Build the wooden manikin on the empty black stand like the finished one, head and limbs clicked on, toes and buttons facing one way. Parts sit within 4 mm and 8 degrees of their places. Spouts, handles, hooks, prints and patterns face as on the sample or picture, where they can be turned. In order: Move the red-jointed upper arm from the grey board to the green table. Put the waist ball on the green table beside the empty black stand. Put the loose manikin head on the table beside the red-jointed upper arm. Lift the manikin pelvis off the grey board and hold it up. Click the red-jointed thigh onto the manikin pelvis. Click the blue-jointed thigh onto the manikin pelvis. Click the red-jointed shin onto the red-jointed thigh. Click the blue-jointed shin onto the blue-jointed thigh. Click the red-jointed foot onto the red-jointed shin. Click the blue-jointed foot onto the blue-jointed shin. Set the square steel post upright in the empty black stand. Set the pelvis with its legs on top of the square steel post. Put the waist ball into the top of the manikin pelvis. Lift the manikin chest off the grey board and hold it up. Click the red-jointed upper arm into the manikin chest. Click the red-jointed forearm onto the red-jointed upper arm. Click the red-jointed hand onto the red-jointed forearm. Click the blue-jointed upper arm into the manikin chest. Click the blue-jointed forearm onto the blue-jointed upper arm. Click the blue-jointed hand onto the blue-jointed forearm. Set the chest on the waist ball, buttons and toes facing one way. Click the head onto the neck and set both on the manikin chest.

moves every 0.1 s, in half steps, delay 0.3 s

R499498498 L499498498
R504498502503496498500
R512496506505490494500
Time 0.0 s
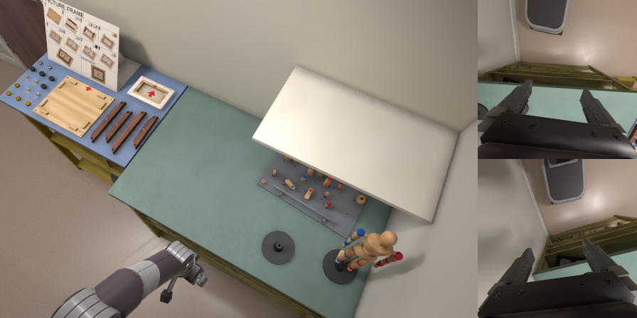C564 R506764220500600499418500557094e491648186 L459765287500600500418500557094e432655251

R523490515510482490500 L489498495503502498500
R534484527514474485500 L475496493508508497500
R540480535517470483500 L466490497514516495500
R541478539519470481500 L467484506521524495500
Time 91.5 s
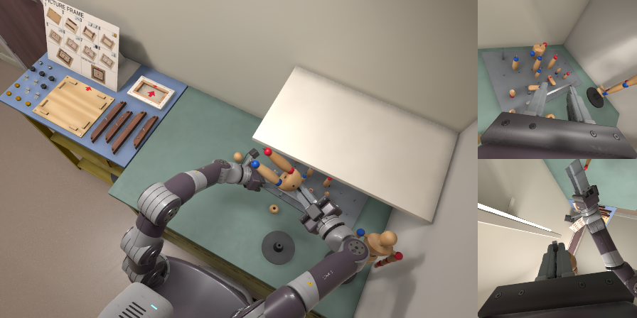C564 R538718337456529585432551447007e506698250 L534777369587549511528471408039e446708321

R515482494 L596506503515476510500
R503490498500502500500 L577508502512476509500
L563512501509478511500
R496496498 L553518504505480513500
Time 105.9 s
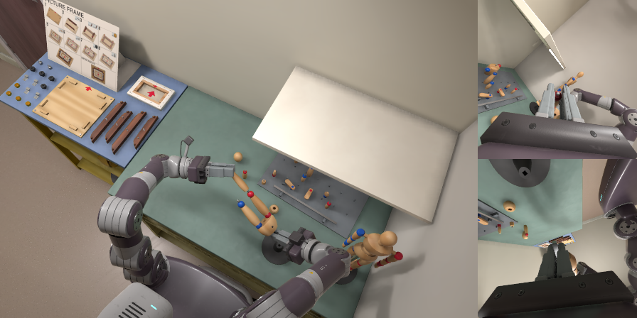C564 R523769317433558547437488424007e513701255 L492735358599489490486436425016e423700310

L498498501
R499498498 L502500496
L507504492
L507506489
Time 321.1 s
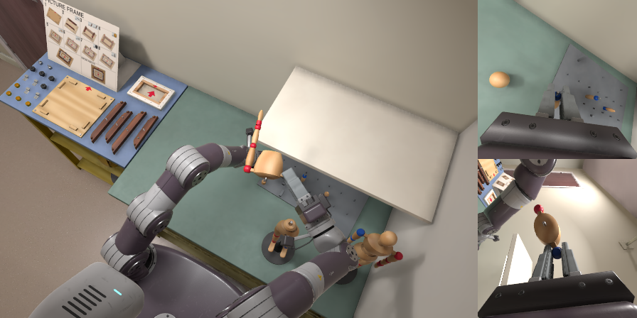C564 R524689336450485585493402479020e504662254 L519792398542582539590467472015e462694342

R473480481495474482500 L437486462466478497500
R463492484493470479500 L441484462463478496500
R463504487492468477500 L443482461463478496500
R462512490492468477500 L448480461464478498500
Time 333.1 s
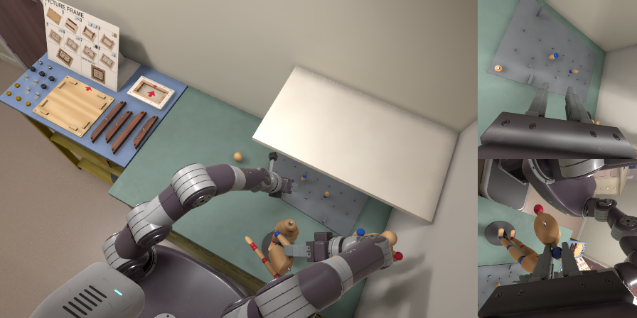C564 R529731297426566514433428482020e516665260 L544784365555579525581456461034e468689326

L528526528536506519500
L523526533533504521500
L516526537527502519500
L511524535521500516500
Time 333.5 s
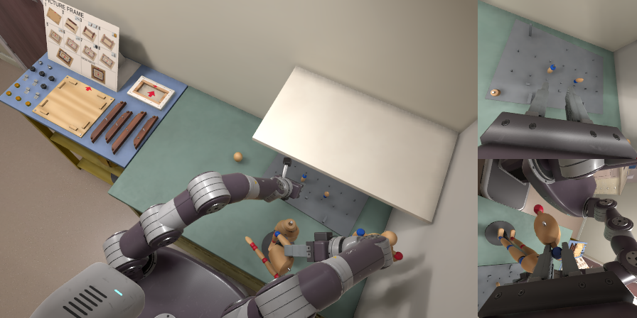C564 R529731297426566514433428482020e516664260 L552791371548576544581480445034e478699324

L505520529513500511500
L502512520507500505500
hold
hold
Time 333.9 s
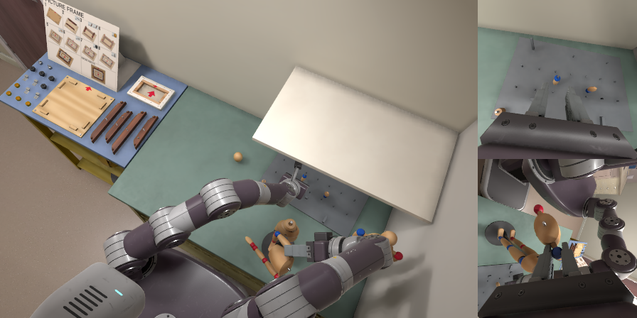C564 R529731297426566514433428482020e516664260 L555796377540574554582498443034e483706325

hold
hold
hold
hold
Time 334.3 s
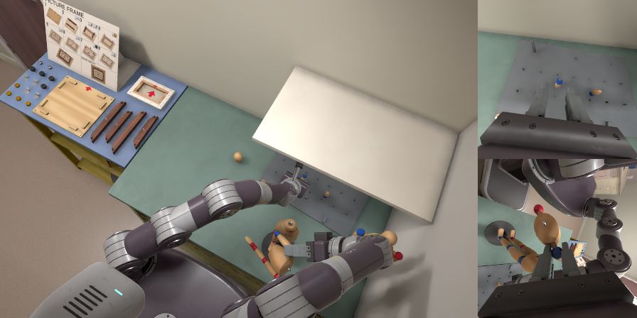C564 R529731297426566514433428482020e516664260 L555797379539574556582500443034e484709325

hold
R494498501 L496496500
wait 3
L507510508
L514522517
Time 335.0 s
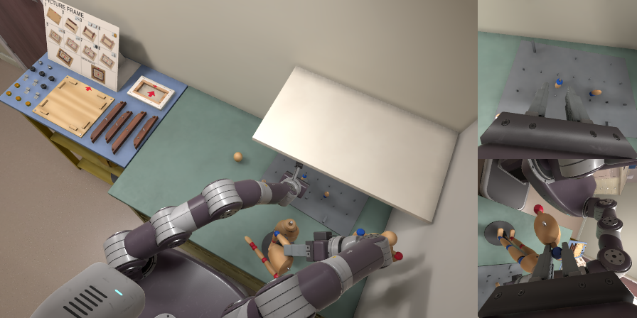C564 R528731297426566513433428482020e516664260 L555797379539573556582500443034e484709325

L520530523
L523530524500500500500
L520528523
L515524522500500500500
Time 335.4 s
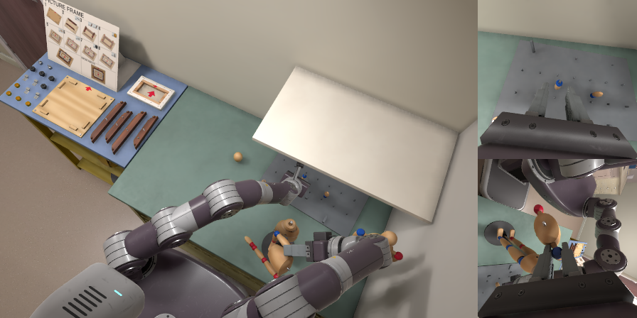C564 R528731297426566514433428482020e516664260 L556799381539574556582500443034e485713327

L509518516
L506514510
L503506505
hold
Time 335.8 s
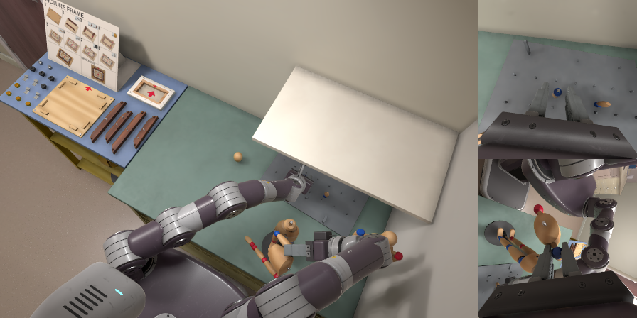C564 R528731297426566514433428482020e516664260 L561805386538574555582500443034e487723329

hold
L497496499500500500466
hold
hold
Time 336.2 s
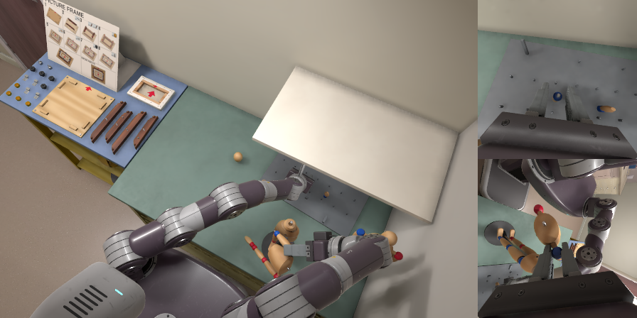C564 R528731297426566514433428482020e516664260 L562808387538574555582500443034e488726330

hold
L497496499
L497486499
L497472499
L496462498
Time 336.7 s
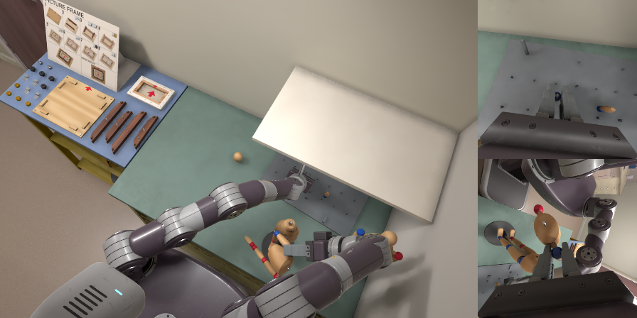C564 R528731297426566514433428482020e516664260 L562807387538574555582500443015e488726330

L496458498
L497462499
L497474499
L497484499
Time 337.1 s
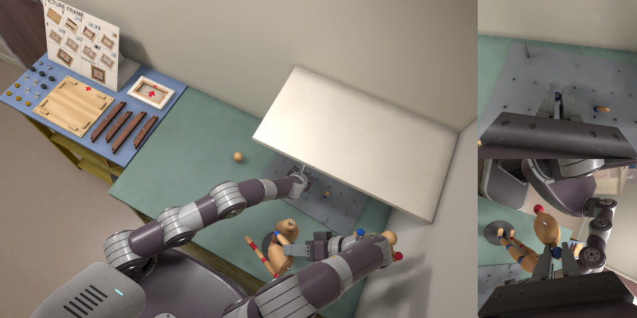C564 R528731297426566513433428482020e516664260 L562803387538574555582500443015e487723330

hold
hold
hold
L501482486499502494500
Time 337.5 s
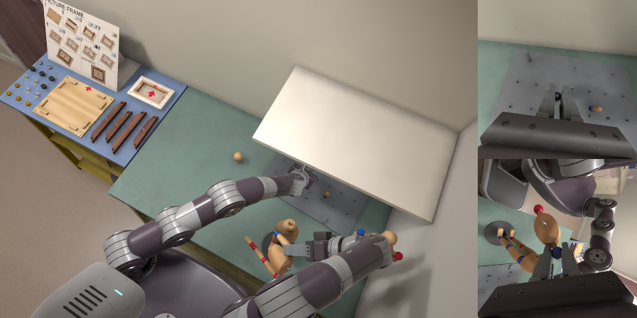C564 R528731297426566514433428482020e516664260 L562798387538574555582500443015e486719329

L504466470497506490500
L494460453489512485500
L476470442478518482500
L452484445468518484500
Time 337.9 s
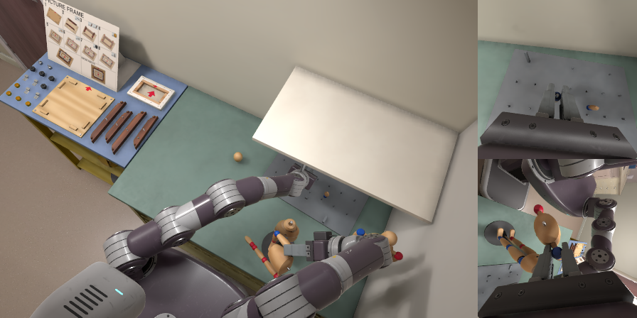C564 R528731297426566513433428482020e516664260 L563795385540573555582498442015e486718329

L432494454463514487500
L416498458460510491500
L406500457458508494500
L399500457457506497500
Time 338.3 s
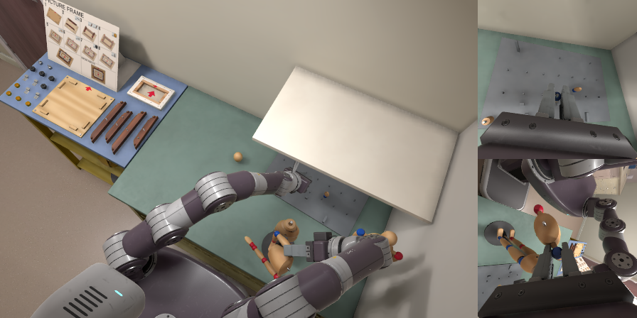C564 R528731297426566514433428482020e516664260 L558790375554575538574480436015e480704328

L395498459457502497500
L399490461459500496500
L399484461457498497500
L402478462459498496500
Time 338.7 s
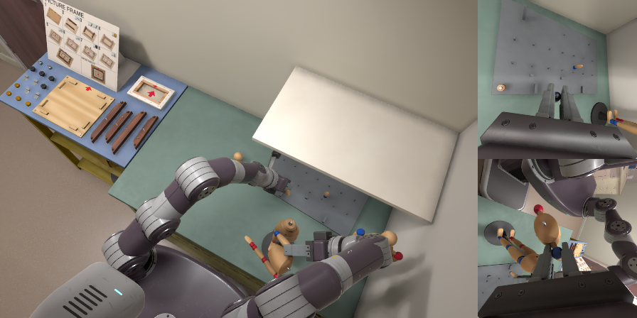C564 R528731297426566514433428482020e516664260 L540789368560579514569458441015e469692333

L404472461458496494500
L411468461458494492500
L415462461460492491500
L418456462461490488500
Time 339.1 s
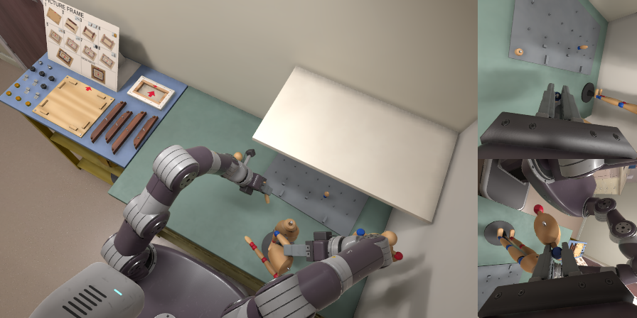C564 R528731297426566514433428482020e516664260 L520785360563578492568441457015e457685336

R496498500 L424450463463490487500
R483498510497500499500 L430446466463488484500
R468498525 L434442469464488481500
R454492549498494497500 L438438473467486479500
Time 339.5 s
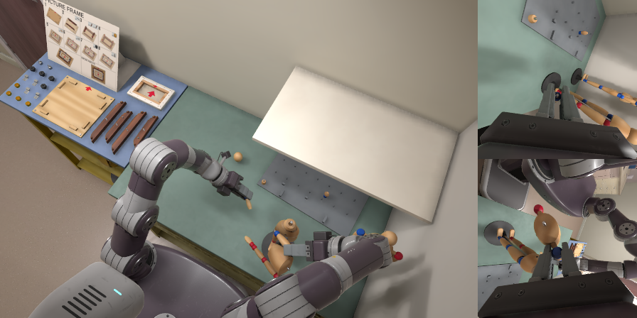C564 R528731297426566514433428482020e516664260 L503777352569568476565427480015e445679338

R449484571499488494500 L443436477469484478500
R446478582500484493500 L447434484472482475500
R443472581501482495500e496498516 L452432488473482474500e449492483
R439468579504482495500 L455428494477480472500e452492477
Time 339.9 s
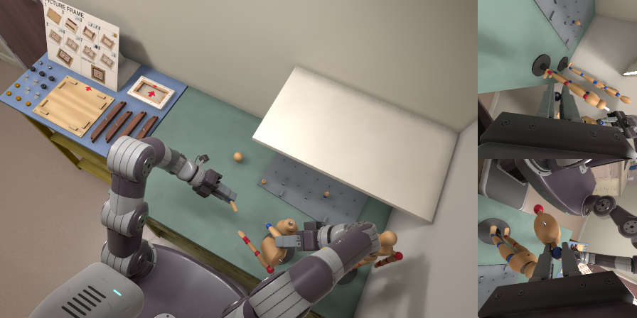C564 R522731304427568509432429482020e514664261 L490765346580552469556417504015e433674337

R436466574506484499500e497502518 L457428497480480470500e455494470
R432462567507484500500e496500516 L456428504485478470500e460496470
R430460563507482500500e494498517 L457428509487476469500e463498468
R425456562507482500500e490504538 L456426516491474468500e468496468
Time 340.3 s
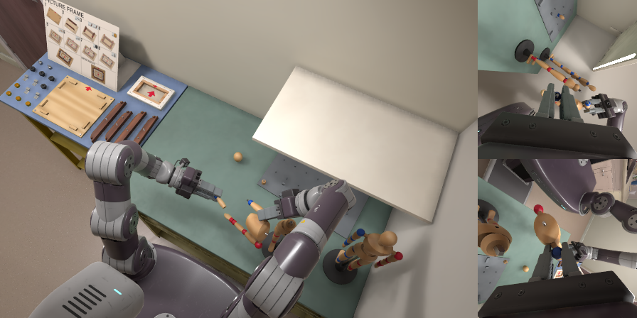C564 R510726321430571500431433473020e512664267 L480751344592531474537411526015e423671333

R424456557507482500500e488508539 L456428523495474468500e472498468
R432456550505484501500e488512539 L452428530498474469500e477498467
R443458542505486501500e491512537 L451426535501472469500
R464468530504490502500e495512528 L458428540506474474500
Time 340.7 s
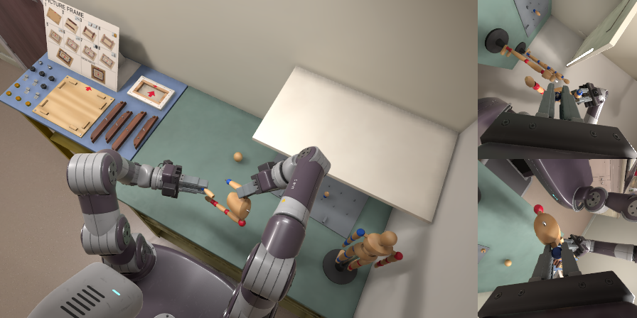C564 R495718334431572494435435462020e510665274 L471737346599508489512408538015e415670326

R484478516504494502500 L468432541508478477500
R497488506 L487448530505484485500
L503466517
L507482505
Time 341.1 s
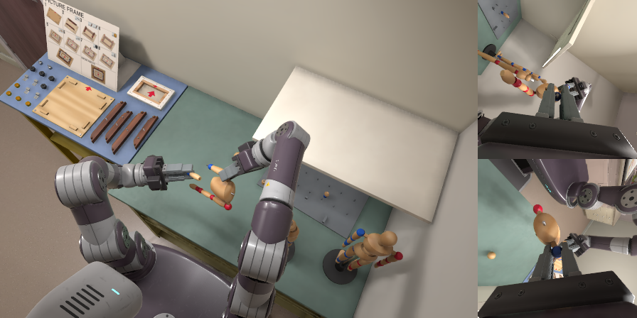C564 R485711343432572490439436454020e508667282 L461722354599489507487408537015e411669319

L503492501502498499500
hold
hold
hold
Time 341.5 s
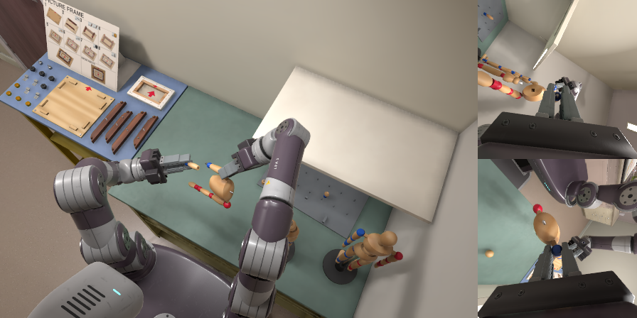C564 R485710343431572490439436453020e508668283 L461716357598484512481408534015e412667315

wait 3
L501500497
R502498496 L502500496
L502500496
hold
hold
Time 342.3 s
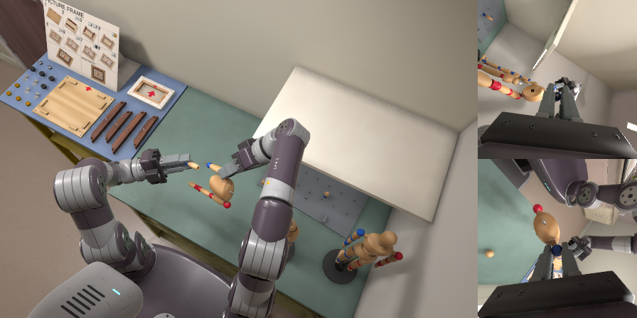C564 R485710343431572490439436453020e508668283 L461717357598484512481408534015e412667316

R500498496 L506502506500502500500
L511508515502502499500
L512510521502502499500
L511510524503502501500
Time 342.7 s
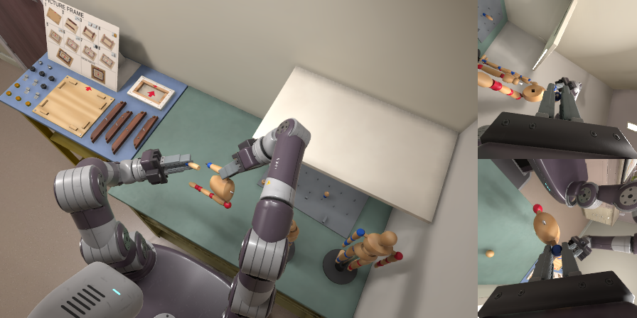C564 R486710343431572490439436453020e508668283 L462717357598484512481408534015e412667316

L511510519501502502500
L510508513
L505502504500500500500
hold
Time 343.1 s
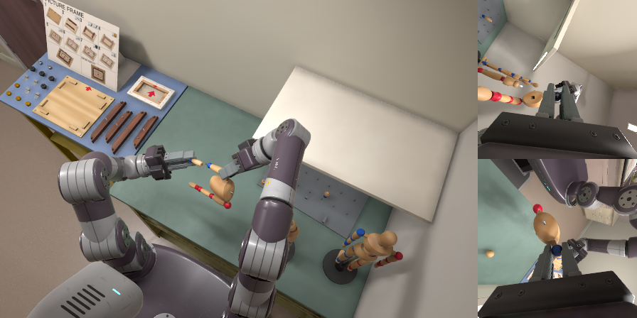C564 R486710343431572490439436453020e508668282 L464719362598484510482408533015e412669321

hold
hold
hold
L500500496
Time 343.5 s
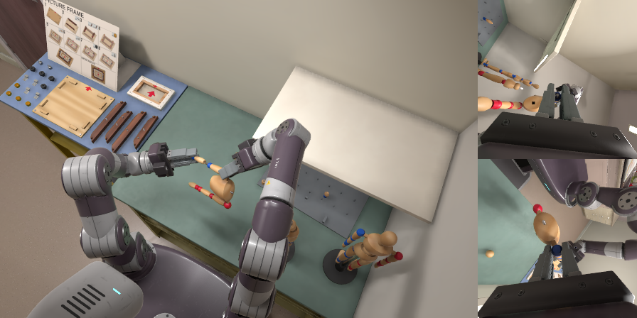C564 R486710343431572490439436453020e508668282 L465720364598484509482407533015e412670324

L501498495
L505496493
L508494491
L510494490
L508494491
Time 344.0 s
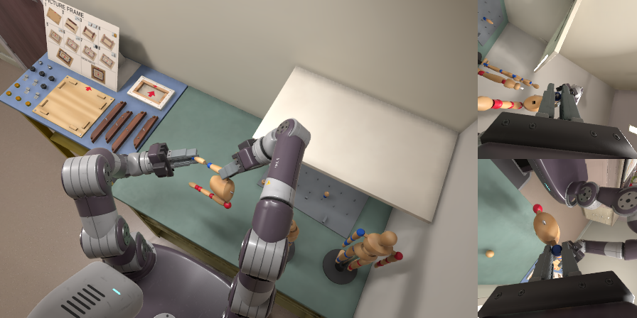C564 R486710343431572490439436453020e508668283 L465720363598484509482407533015e413670324

L505496493
hold
hold
L501498497
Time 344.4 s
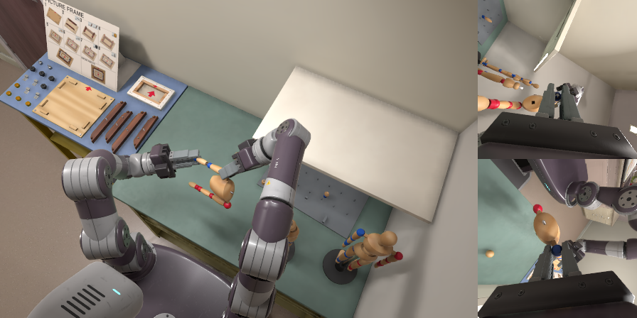C564 R486710343431572490439436453020e508668283 L467719362598484509482407533015e413670322

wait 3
R499500498 L502496496
L504496495
R496500498 L506496494
R496500498 L508494493502502499500
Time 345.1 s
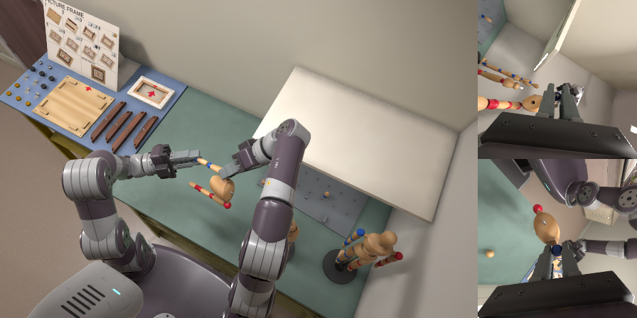C564 R486710343431572490439436453020e508668283 L467719362598484509482407533015e413669322

R495500499
L506494494
L506496494
hold
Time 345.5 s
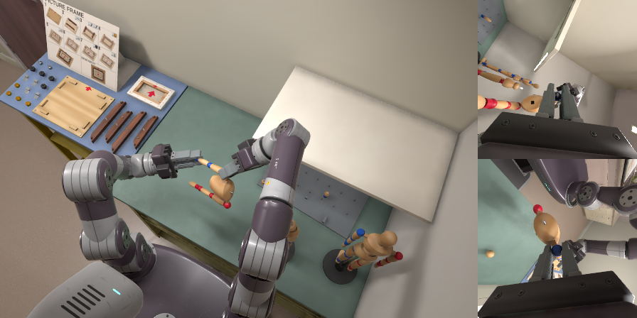C564 R486710343432572490439436453020e508668283 L468719362598484509482407533015e414669321

hold
R496500500 L504496495
R497500499 L502496496
R499498498 L501498497500500500500
R500498496500500500500 L499498498
R501496495 L497498499
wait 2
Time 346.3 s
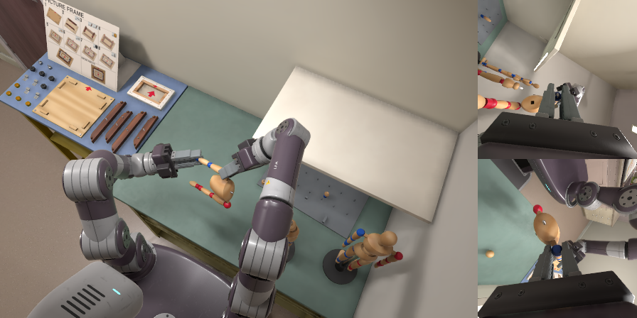C564 R486710343432572490439436453020e508668283 L469719362598484509482407533015e414669322

L497498499500500500519
hold
hold
R501498497
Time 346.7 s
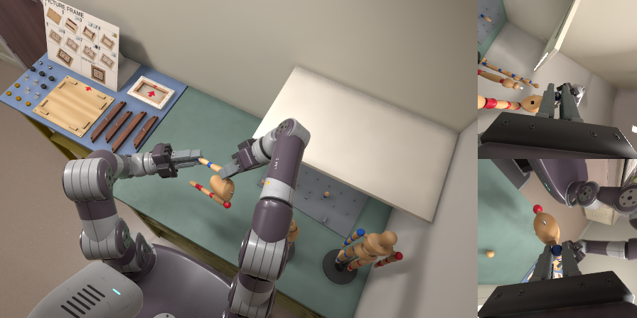C564 R486710343432572490439436453020e508668283 L469719362598484508483407533017e414669322

R501498495 L496500498
R513496483500502500500 L478502494
R528494468499506498500 L466506497503498501500
R548496452499512498500 L482520513513496506500
R567502441499514498500 L512532532526496513500
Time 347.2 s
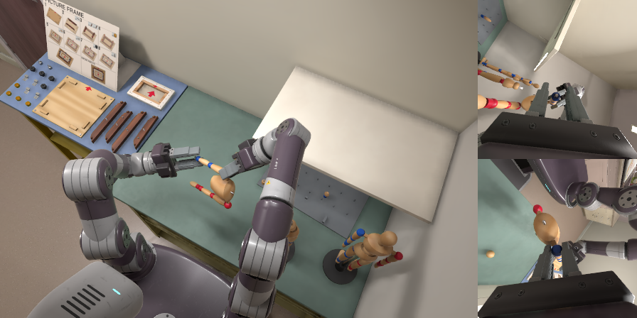C564 R486710343432572489439436453020e508668283 L468719362598484508483407533034e414669322

R579508434496516498500 L538540545533496518500
R578512432496516498500 L547542549536496519500
R572514429496516498500 L552542551536496519500
R567518424496516498500 L554542550535496517500
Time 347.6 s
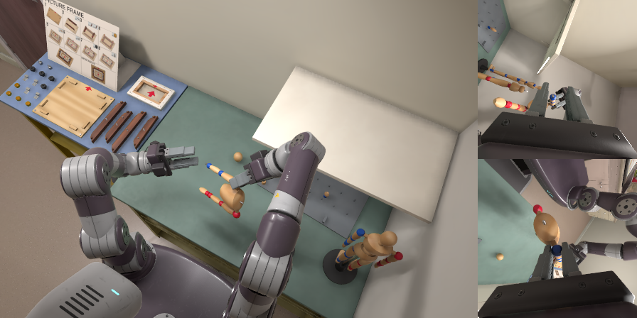C564 R495710334431573495436436458020e509665274 L465723365599488509486404524034e412671326

R561522421497516499500 L556542546535496517500
R556524417499516498500 L560544544535496517500
R551528416499516498500 L565544541536496519500
R545532414498514501500 L569546539536498519500
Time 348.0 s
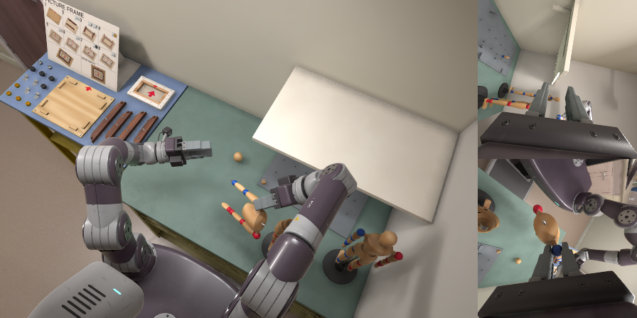C564 R510713320432573502430436468020e509663264 L475732376600498509498400499034e417676334

R539534423498510501500 L571546535534498520500
R531532434500508500500 L572546533533500518500
R522526455 L574546529535500517500
R515518473501498497500 L578548524535502517500
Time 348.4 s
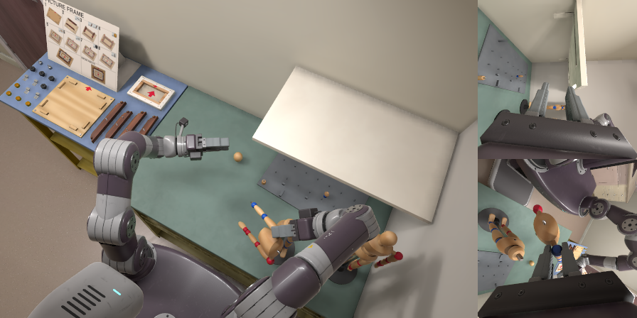C564 R521719304432573510428435476020e507662257 L489741385599508511510404474034e424681340

R507510489 L582550518536502519500
R504504495500498500500 L581552513536502519500
L585552507535504517500
L586552501535506517500
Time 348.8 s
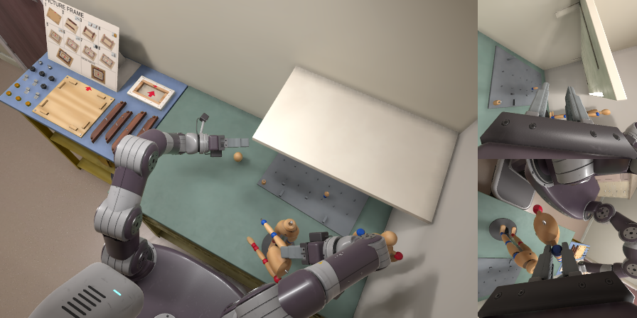C564 R526724294432573513427436478020e508662256 L505751392598517512521415452034e433687345

L587554494536506519500
L587556487534506520500
L585558479533508518500
L586560474533510518500
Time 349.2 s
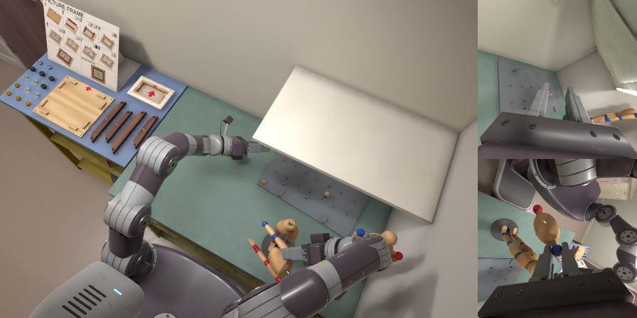C564 R527725294432573513427436477020e508662256 L523762394596526514528432432034e445694348

L582560467532510519500
L583560459532510519500
L578560451531512517500
L573562447531514517500
